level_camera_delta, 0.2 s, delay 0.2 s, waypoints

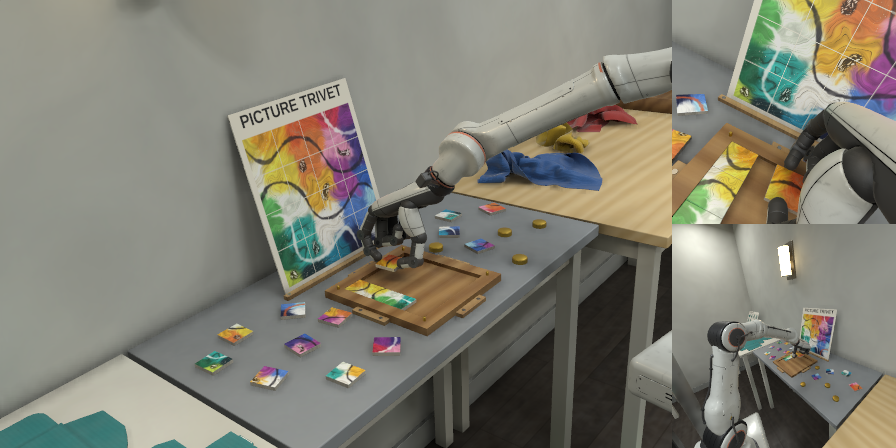R 52 669 1319, -17 97 -19, -76 0 65, 24, tips 24 34 155, 24 96 157, 9 63 92, -14 60 82, -31 58 74. Base. Camera 1528, -3 40 92, 100 8 0

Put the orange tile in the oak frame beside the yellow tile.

R474510490500503502485t501516495i502485494m500501498r500501499l500501500
